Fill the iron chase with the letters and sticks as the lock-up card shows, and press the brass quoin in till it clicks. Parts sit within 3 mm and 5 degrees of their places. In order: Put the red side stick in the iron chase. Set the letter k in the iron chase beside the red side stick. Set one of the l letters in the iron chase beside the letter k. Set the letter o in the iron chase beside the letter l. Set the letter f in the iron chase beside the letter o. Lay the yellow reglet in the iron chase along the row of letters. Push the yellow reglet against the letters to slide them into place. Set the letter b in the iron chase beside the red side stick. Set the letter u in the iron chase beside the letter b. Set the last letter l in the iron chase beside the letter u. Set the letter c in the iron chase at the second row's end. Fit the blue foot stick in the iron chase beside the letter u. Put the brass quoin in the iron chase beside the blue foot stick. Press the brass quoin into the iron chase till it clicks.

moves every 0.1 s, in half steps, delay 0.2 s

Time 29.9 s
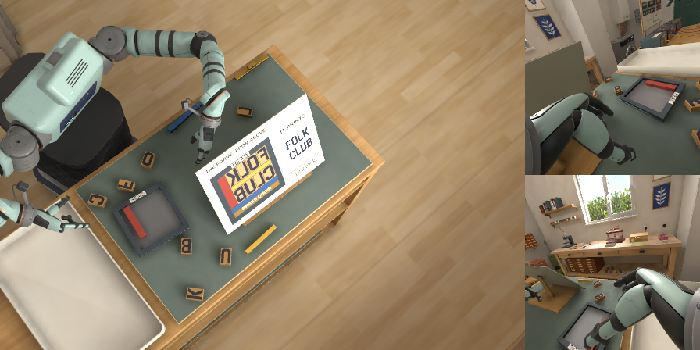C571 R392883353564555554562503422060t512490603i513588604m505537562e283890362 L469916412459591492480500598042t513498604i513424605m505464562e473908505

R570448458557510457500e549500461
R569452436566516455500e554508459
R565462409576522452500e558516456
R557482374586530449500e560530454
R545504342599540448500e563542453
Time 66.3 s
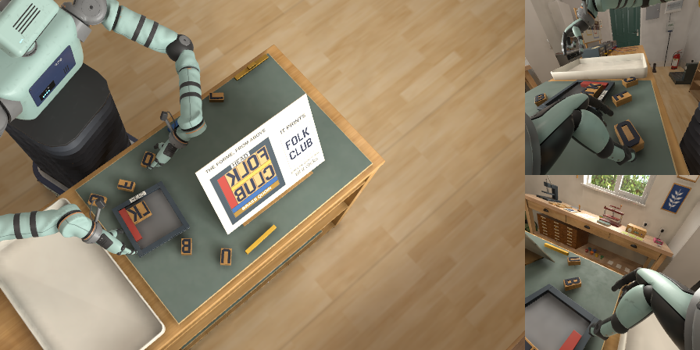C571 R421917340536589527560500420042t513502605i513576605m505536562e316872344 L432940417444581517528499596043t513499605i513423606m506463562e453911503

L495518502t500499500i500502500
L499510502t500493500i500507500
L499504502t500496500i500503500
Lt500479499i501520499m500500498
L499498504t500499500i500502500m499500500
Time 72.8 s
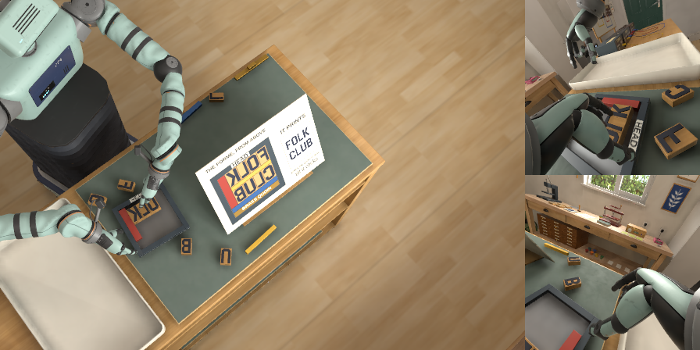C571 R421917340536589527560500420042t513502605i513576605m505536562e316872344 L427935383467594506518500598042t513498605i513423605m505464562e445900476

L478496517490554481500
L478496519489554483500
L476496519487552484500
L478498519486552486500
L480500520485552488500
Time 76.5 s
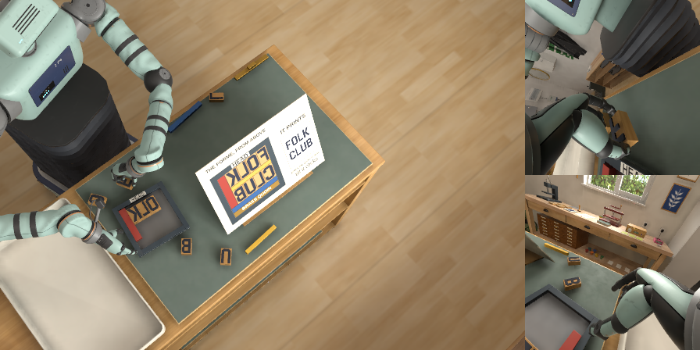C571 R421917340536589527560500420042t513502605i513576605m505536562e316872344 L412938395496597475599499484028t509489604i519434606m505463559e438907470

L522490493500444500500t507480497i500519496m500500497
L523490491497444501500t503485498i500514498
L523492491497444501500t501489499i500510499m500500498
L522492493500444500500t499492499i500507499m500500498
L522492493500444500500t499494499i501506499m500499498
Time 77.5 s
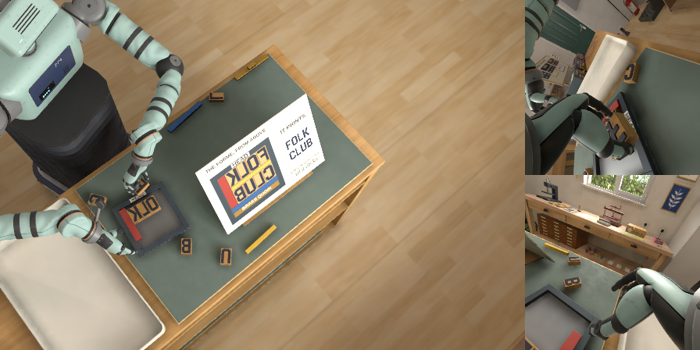C571 R421917340536589527560500420042t513502605i513576605m505536562e316872344 L425933389520597484563500577032t514492605i512432605m505463555e446907482

L523498490498444499500m500499499e492502488
L523500491498444499500t501482498i502517497m500499498
L523502491500444500500t500487498i501514498
L523504490500442500500t500490499i501510499
L523504490501442498500t499493499i501508499
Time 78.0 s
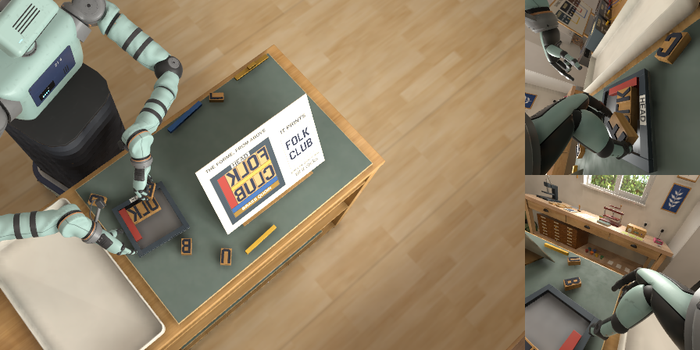C571 R421917340536589527560500420042t513502605i513576605m505536562e316872344 L432934386525597496514500599030t514490605i512433605m505462554e446907480

L523504491501444498500t499494500i501506500m500500501
L523506491500448500500
L520506493500452500500t500491499i501508499
L517502496501462498500t501487499i501512499
L511500498501472498500t501481498i502518497
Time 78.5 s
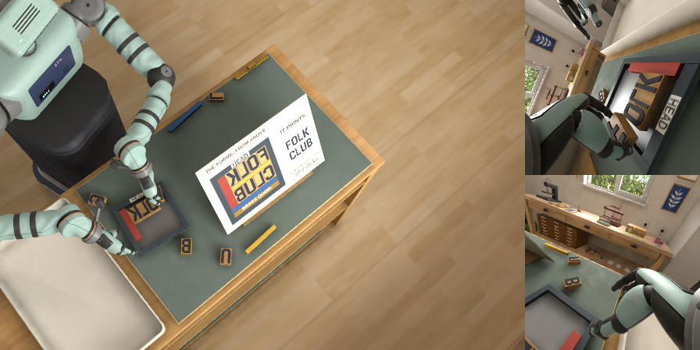C571 R421917340536589527560500420042t513502605i513576605m505536562e316872344 L439936383523597510462500593032t513492605i512432605m505462554e440906472

L504500501499484497500t501483498i501517497m500500499
Lt501485498i501515498
L499496504500500500500t501487499i501513499
Lt500490499i501511499
Lt500492499i501509499
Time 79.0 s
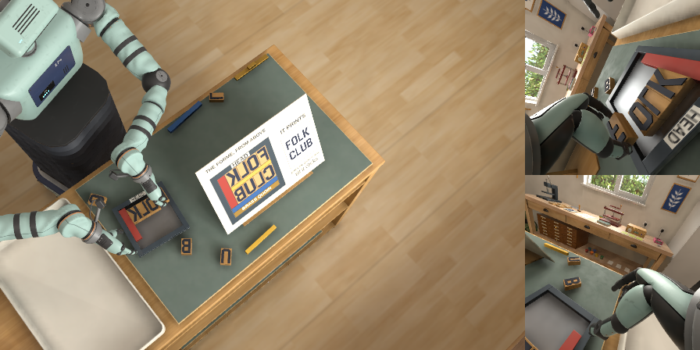C571 R421917340536589527560500420042t513502605i513576605m505536562e316872344 L441937382522597514446501584031t513491605i512433605m505462553e437905468

L499498504i501508499
Lt500493499m500500501
hold
L499498504t501489499i501510499
L499508502500502500500t501488500i501511499
L497516501m500500499
L494512498i501510499
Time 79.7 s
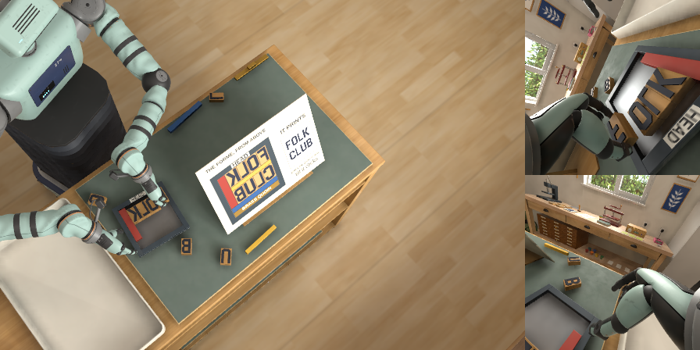C571 R421917340536589527560500420042t513502605i513576605m505536562e316872344 L441938382522597514446500584032t513492604i513433605m505462554e437905468

L493504497
L494502500t500488499i501512499
L495506502t501487498i501513498
L499510504
L499512504
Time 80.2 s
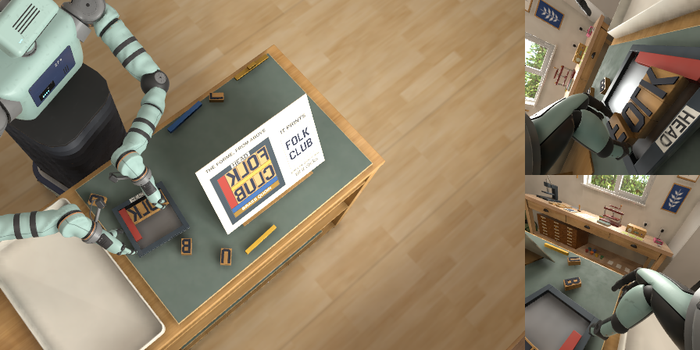C571 R421917340536589527560500420042t513502605i513576605m505536562e316872344 L440941381522597514447500585031t512491605i512432605m505462553e435907468

L499510502t502489499i502511499
L501506503t501492500i501508500
Lt500497500i500503500
L499498504t500501500i499500500
Lt500501500i500499500
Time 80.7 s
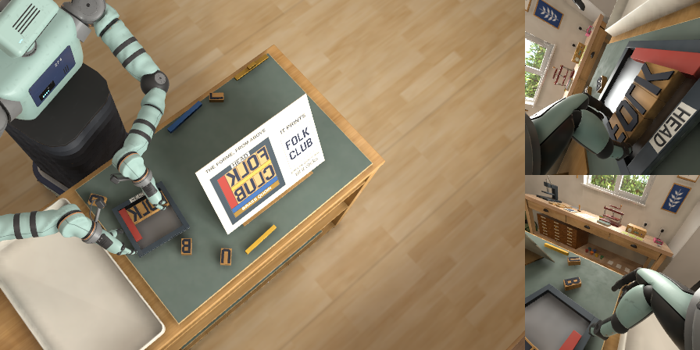C571 R421917340536589527560500420042t513502605i513576605m505536562e316872344 L440944381522597514447500585032t512491604i513432606m505462553e435908468

Lt500502500i500498500
Lt500502500i500498500
Lt500504500i500496500
Lt500502500i500496500m500500501
Lm500501504
Lm500500505
Li501500500m500500505
Lt501499500m500500505
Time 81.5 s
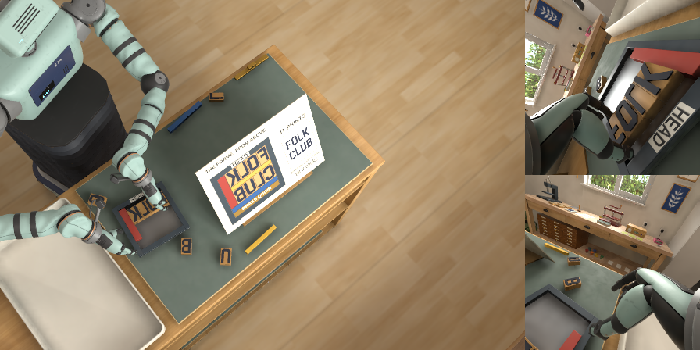C571 R421917340536589527560500420042t513502605i513576605m505536562e316872344 L440944381522597514447500585039t512496604i512427606m505462554e435908468

Lm500501504
Lm500501503
hold
R500496506 L499492504m500500501
R498490527 L499472504
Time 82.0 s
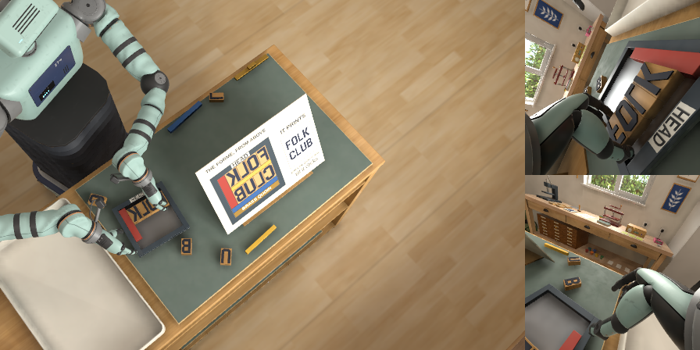C571 R421917340536589527560500420042t513502605i513576605m505536562e316872344 L440944381522597514447500585037t513495604i513427606m505464561e435908468

R496482554 L502452505499500502500t500503500i500497500
R494480583500500500500 L514440518495500509500
R495484603e515488499 L530436535489500517500i500497500
R497496604 L548436555484500526500
R495508597 L562438568481500533500
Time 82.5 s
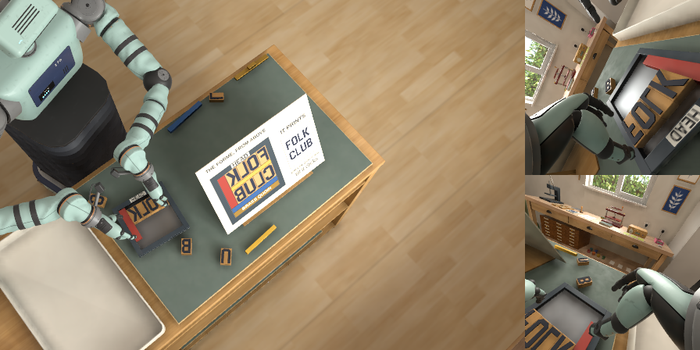C571 R420914354537589527560499420042t513502605i513576605m505536562e317871344 L442934384517598511447500585041t513497604i513424606m505463562e438906470

R497512576 L570446574477500538500
R496510554 L572454575476500540500
R497506531 L570464574476500540500
L565474572477500538500
L551484558482500530500
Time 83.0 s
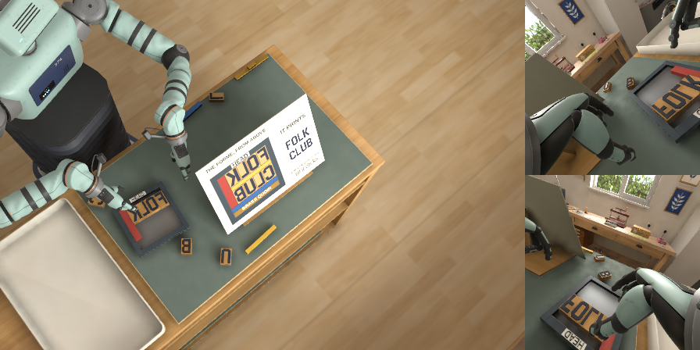C571 R419917374536589527560499420042t513502605i513576605m505536562e324871344 L459920401484598490447500585042t513498604i513424606m505463562e451907491

L537490542488500521500
L519494522493500512500
L505496508
hold
hold
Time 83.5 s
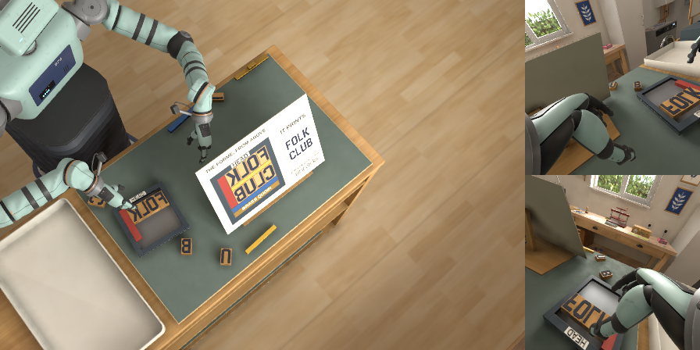C571 R419917375536589527560500420042t513502605i513576605m505536562e325872344 L469917412464591478447500585042t513498604i513424606m505463562e454910505

hold
hold
L497498501
L498498499
hold
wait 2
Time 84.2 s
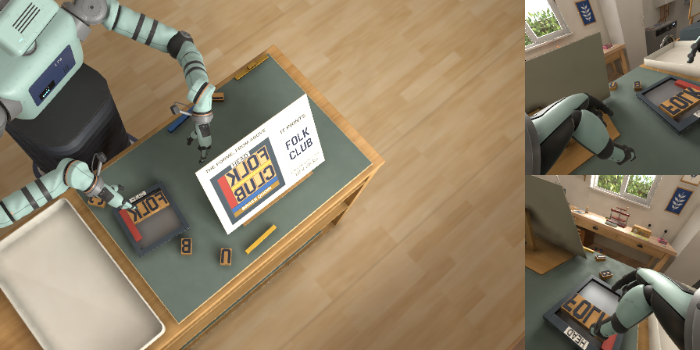C571 R419917374536589527560500420042t513502605i513576605m505536562e325872344 L469917412464591478447500585042t513498604i513424606m505463562e454910505

B501503504
B503513517
R502496505500500500500 B505527534
B508540549
B509548559
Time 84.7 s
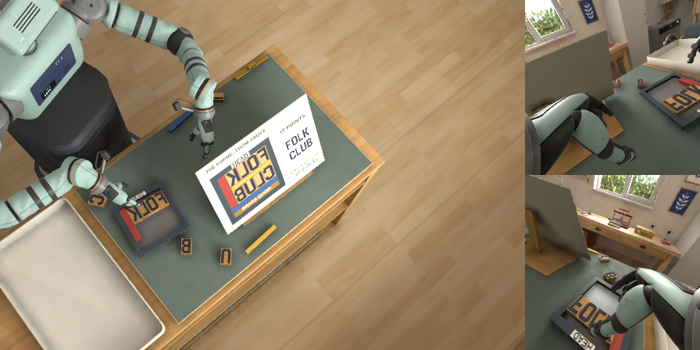C571 R425917379536589529563500422042t513502605i513576605m505536562e330872346 L473916418465591478444499583042t513498604i513424606m505463562e455910510

B509551562
L493496502 B509549561
B508543553
B506532540
B504518523
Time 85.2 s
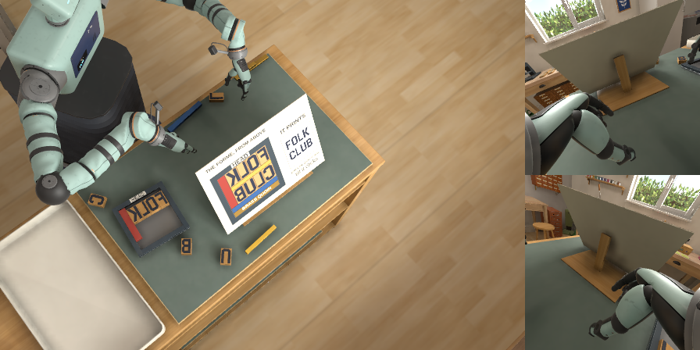C571 R464917424528589535579500438042t513502605i513576605m505536562e375872366 L502917472471590469427500569042t513498604i513424606m505463562e462910554

hold
hold
hold
hold
hold
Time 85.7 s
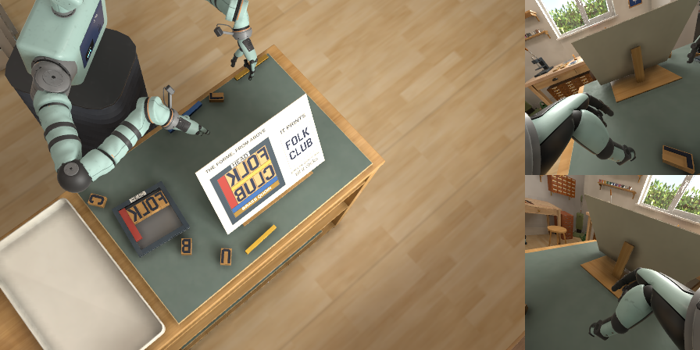C571 R470917434526589537582500443042t513502605i513576605m505536562e389872376 L505917485473591468423500564042t513498604i513424606m505463562e462910569

hold
hold
hold
hold
hold
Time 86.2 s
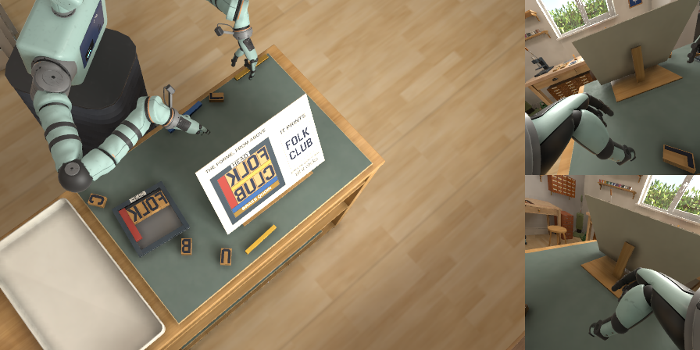C571 R471917435526589537582500443042t513502605i513576605m505536562e390872376 L506917486473591468423500564042t513498604i513424606m505463562e462910569

hold
R499494504 L499496504
Re504506500 Le507506498
Re503512497 L497494501e511510498
Re503514497 Le516512498
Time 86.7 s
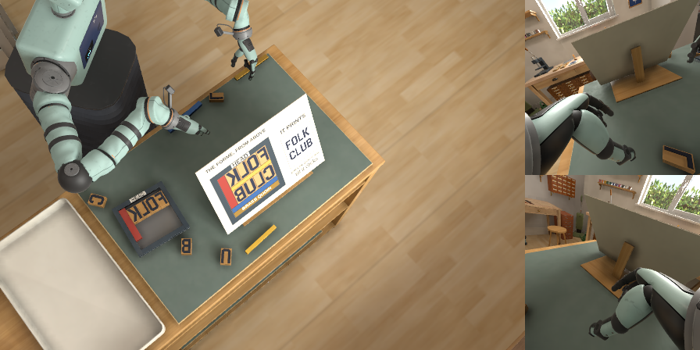C571 R471916434526589537582500443042t513502605i513576605m505536562e390872376 L506917485473591468423500564042t513498604i513424606m505463562e462910569

Re503512497 Le518512498
R497494501e505518498 L497494501e520516499
Re506520496 Le522516498
Re508522497 Le524518498
Re508524497 Le524518498
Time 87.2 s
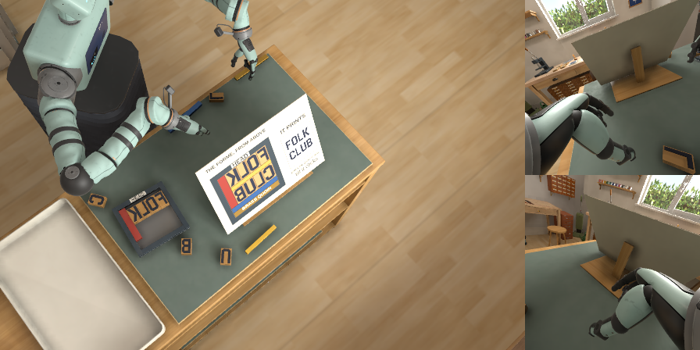C571 R471916434526589537582500443042t513502605i513576605m505536562e390875375 L506917485473591468423500564042t513498604i513424606m505463562e466914570

Re508526497 Le525518497
Re508526497 Le525518497
Re510528497 Le525518497
Re511528498 Le525518497
Re511530498 Le526518495
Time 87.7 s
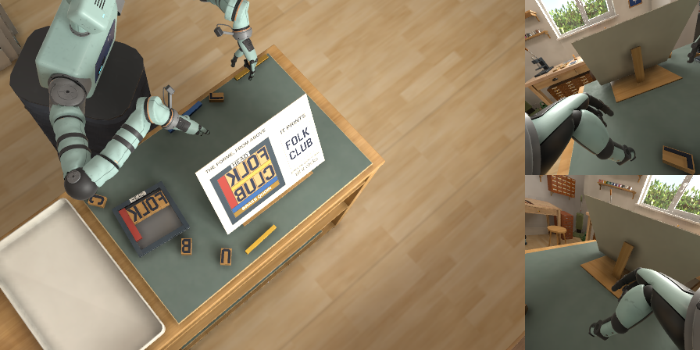C571 R471916434526589537582500443042t513502605i513576605m505536562e392882374 L506917485473591468423500564042t513498604i513424606m505463562e473919570

Re513534499 Le526518495
R497498501e513532499 L497496501e521516495
Re513526499 L497498501e517514496
Re511520500 Le515512495
R499498504 L497498503
